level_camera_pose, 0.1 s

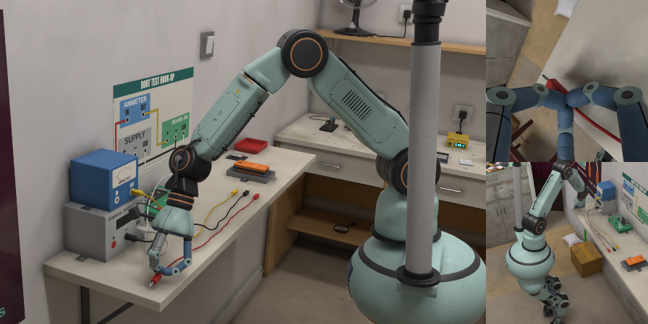R -135 618 1006, -18 87 -46, 34 50 80, 3, tips 0 -10 129, 9 3 132, -9 3 132. Base. Camera 644, 2 33 95, 100 -7 0
R466654501482587454534550580003t500500500i500500500m500500500 B500500500

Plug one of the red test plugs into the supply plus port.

R466650502480587454536550579000t500502500i492498495m508498495
